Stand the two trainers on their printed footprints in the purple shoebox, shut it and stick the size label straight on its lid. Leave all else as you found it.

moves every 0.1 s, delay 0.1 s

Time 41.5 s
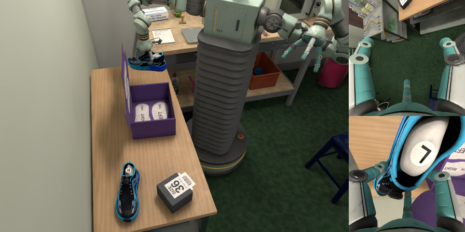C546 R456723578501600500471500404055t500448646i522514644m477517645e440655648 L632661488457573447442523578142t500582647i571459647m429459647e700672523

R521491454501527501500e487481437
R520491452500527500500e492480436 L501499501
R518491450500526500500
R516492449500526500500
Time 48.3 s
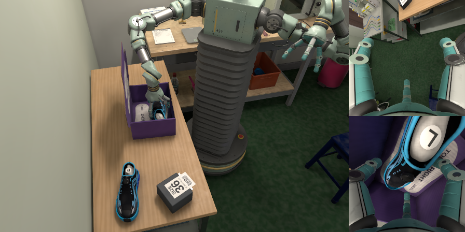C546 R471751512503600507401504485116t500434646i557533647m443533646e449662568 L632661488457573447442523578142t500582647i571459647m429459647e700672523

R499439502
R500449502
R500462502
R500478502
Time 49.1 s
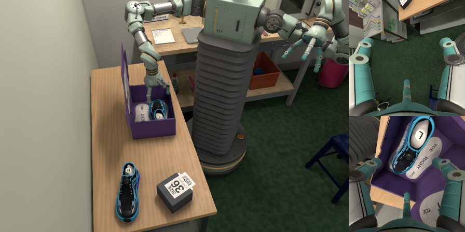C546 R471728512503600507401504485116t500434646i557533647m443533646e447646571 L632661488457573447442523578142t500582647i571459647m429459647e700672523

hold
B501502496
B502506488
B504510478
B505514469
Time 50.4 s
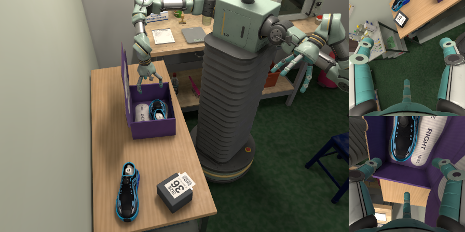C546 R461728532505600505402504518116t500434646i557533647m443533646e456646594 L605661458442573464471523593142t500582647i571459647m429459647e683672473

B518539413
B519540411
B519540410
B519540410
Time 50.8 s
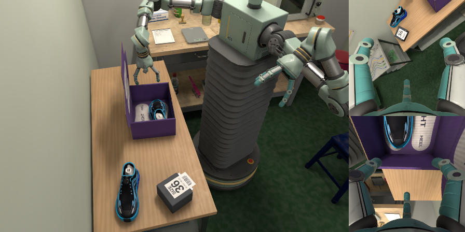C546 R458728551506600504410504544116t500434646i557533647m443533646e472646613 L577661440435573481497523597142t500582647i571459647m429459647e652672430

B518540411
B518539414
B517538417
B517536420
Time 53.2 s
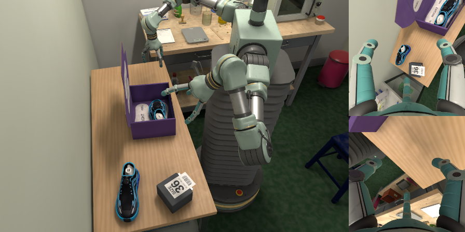C546 R468728589507600500449504586116t500434646i557533647m443533646e514646634 L501668428437576516538512592135t500576649i565462649m435463649e565677382

L470541481514471489500t500485503i480512504m521512504
L470542481514470489500t500505498i506496498m494496498
L471541481514469490500t500513495i517490494m483490494
L471540481513469490500t500513496
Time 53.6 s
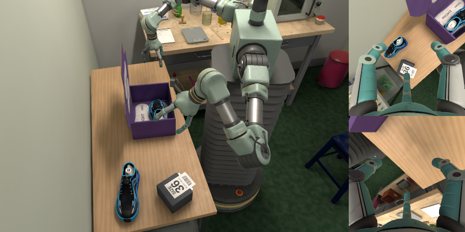C546 R468728589507600500449504586116t500434646i557533647m443533646e514646634 L492682422443582510508494599115t500570650i555468652m445468652e565681383

L471539481513469490500i509495496e493499501
L471538481512469489500t500502499e490491499
L471538481512469489500t500502500e488485498
L471537482511469489500t500501500e481486500
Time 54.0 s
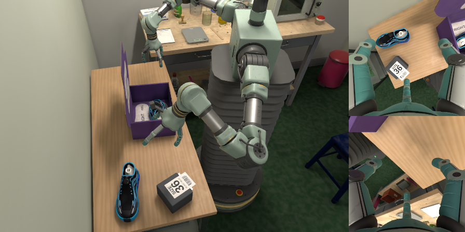C546 R468728589507600500449504586116t500434646i557533647m443533646e514645634 L480698414454589503465479591142t500579647i568460647m432460647e561681384

L471537482511469489500e476491503
L472536482510469488500t500499500e470499507
L472536482509469488500e465503511
L473536482508469488500e463503513
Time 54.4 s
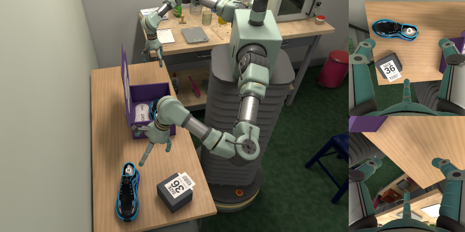C546 R468728589507600500449504586116t500434646i557533647m443533646e514646634 L471710408465594500434476571142t500579647i568460647m432460646e555679385

L473537482507468487500e461502515
L474537482506468487500e458502518
L474537483504469486500e454501522
L474535483503470487500e453500525
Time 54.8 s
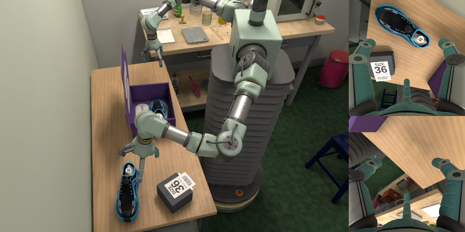C546 R468728589507600500449504586116t500434646i557533647m443533646e514645634 L460726400484599498407485534142t500579647i568460647m432460646e539679391

L476533484502471487500e452498528
L481527487501476490500e459498526
L487519491500483492500e466497523
L494509495499491496500
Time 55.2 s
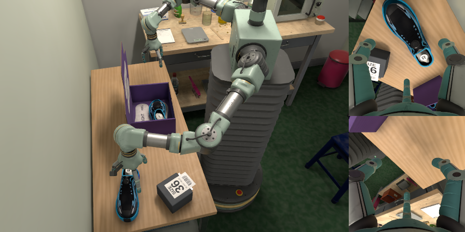C546 R468728589507600500449504586116t500434646i557533647m443533646e514645634 L453736395499600498400499504142t500579647i568460647m432460646e525678399

hold
hold
hold
hold
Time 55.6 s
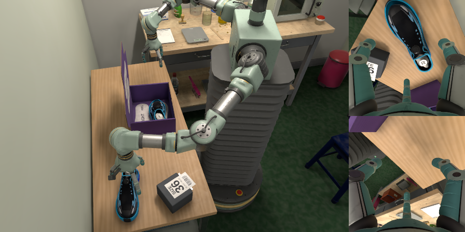C546 R468728589507600500449504586116t500434646i557533647m443533646e514645634 L452737394500600497400500501142t500579647i568460647m432460646e523678400

hold
hold
L502498502
L502497502
hold
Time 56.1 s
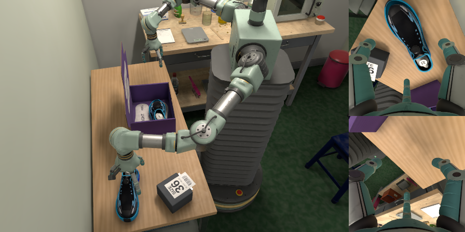C546 R468728589507600500449504586116t500434646i557533647m443533646e514645634 L452737394500600497400500501142t500579647i568460647m432460646e523678400

L502497502
hold
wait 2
R502499497499495500500t500505500i495497500m504497500
R503499493499489500500
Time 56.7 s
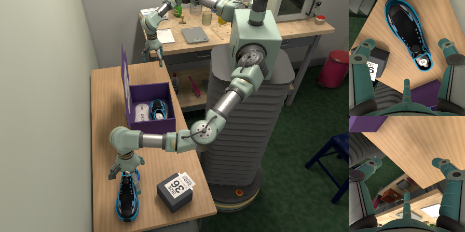C546 R468728589507600500449504586116t500434646i557533647m443533646e514645634 L452737395500600497400500501142t500579647i568460647m432460646e523678400

R504500486498480501500
R504500482498474501500t500503501i494497501m507496501
R504501479497469501500t500500501i499500500m501500500
R504500477498466501500t500502500i495497500m505497500
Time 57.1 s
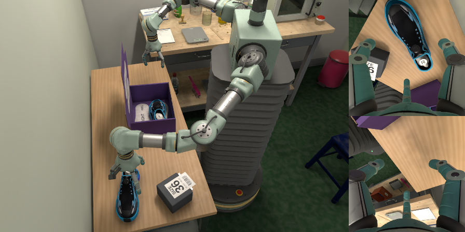C546 R469728583507600499427505568102t500439647i551529647m449529647e512647632 L452737395500600497400500501142t500579647i568460647m432460646e523678400

R504500476497465501500t500500499i502501500m498501500
R505500476497465501500
R505501477497466501500t500499500m497502500
R505500477498466501500
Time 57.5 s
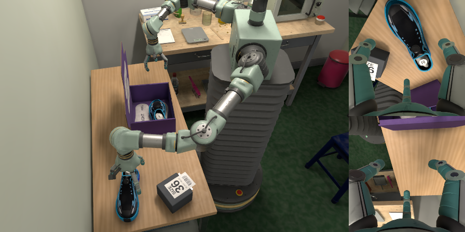C546 R470728575506600499405506531104t500439646i552530647m448530647e509650629 L452737395500600497400500501142t500579647i568460647m432460646e523678400

R504501477498466501500
R504500476498465501500
R504501476498465501500
R505500476498466501500
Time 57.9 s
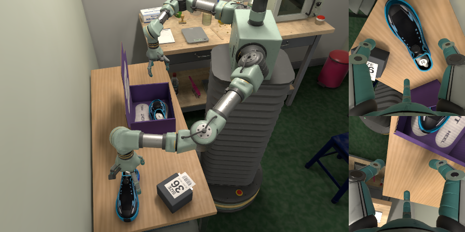C546 R471729566505600499401505489105t500439647i552530647m448530647e506654624 L452737395500600497400500501142t500579647i568460647m432460646e523678400

R505500476498466500500
R505500476498466500500
R504500476498465500500
R504499476498465501500
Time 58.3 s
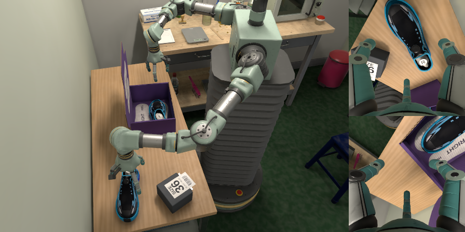C546 R472729558506600499411505454105t500439647i552530647m447530647e504656620 L452737395500600497400500501142t500579647i568460647m432460646e523678400

R505500476498466501500
R505500476498466500500
R505500477498466500500
R504500476498465500500
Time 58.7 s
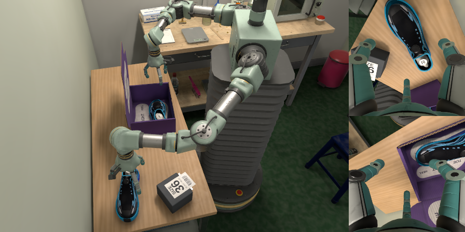C546 R473730549506600499442503419105t500439647i552530647m447530647e501660612 L452737395500600497400500501142t500579647i568460647m432460646e523678400

R504500476498465500500e493514478
R504500476499466500500e493514476
R505500476499466500500e494516476
R504499476499466500500e494511475
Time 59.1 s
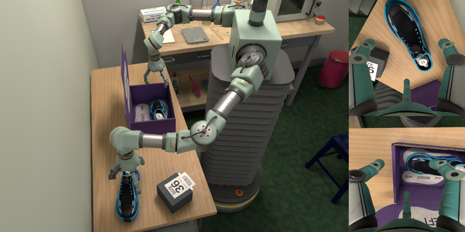C546 R474730541506600500475502403105t500439647i552530647m447530647e499663606 L452737395500600497400500501142t500579647i568460647m432460646e523678400

R505499476498465500500e495512476
R504499476498465499500
R505500476498465499500
R504500476499466499500
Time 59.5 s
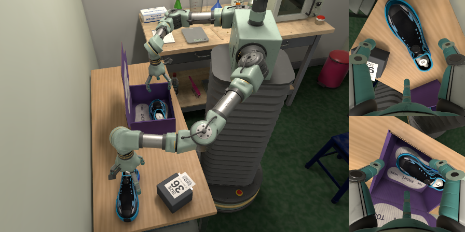C546 R475730531507600501523499403105t500439647i552530647m447530647e497668596 L452737395500600497400500501142t500579647i568460647m432460646e523678400

R505500476499466499500
R504499476499466499500
R505499476498465499500
R504499476498465499500
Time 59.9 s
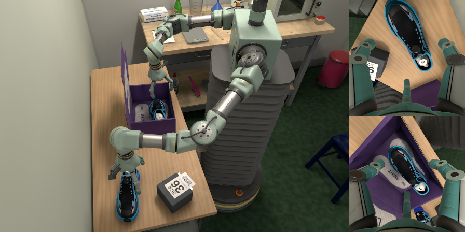C546 R476731522508600503560497420105t500439647i552530647m447530647e496671587 L452737395500600497400500501142t500579647i568460647m432460646e523678400

R505499476498466498500
R504499476498466498500
R505500476498466498500e502513469
R504500476498465498500e504515469
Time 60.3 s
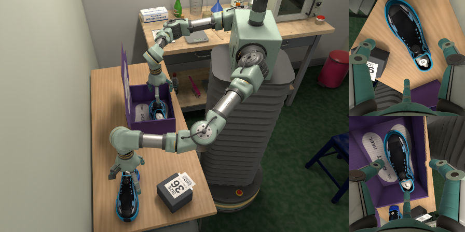C546 R478731513509599504587494452105t500439647i552530647m447530647e496674578 L452737395500600497400500501142t500579647i568460647m432460646e523678400

R505499476498465498500
R505499476498466498500
R505499477498467498500
R504499479498470497500
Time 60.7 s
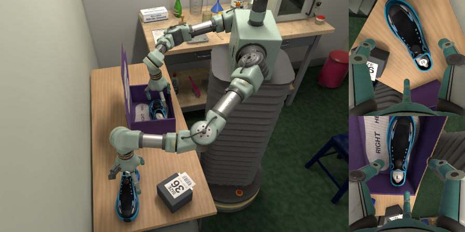C546 R479731505510599506599490492105t500439647i552530647m447530647e498677568 L452737395500600497400500501142t500579647i568460647m432460646e523678400

R503499483499475498500
R503499488499482498500
R503499494499489499500
hold
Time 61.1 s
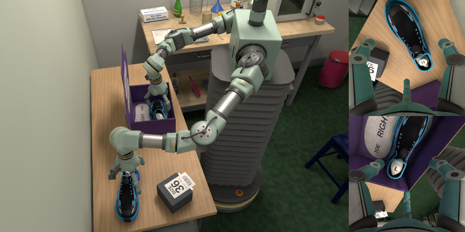C546 R479731500511599508598488516105t500439647i552530647m447530647e499678562 L452737395500600497400500501142t500579647i568460647m432460646e523678400

hold
hold
hold
R501509500
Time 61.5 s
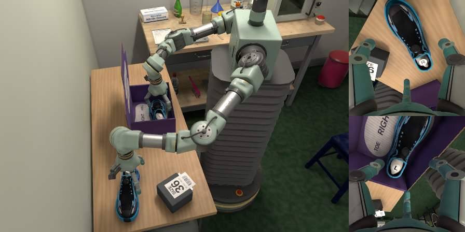C546 R480731499511599507598487518105t500439647i552530647m447530647e499679561 L452737395500600497400500501142t500579647i568460647m432460646e523678400

R501520500
R502534501500500501500
R502539501
R502537502
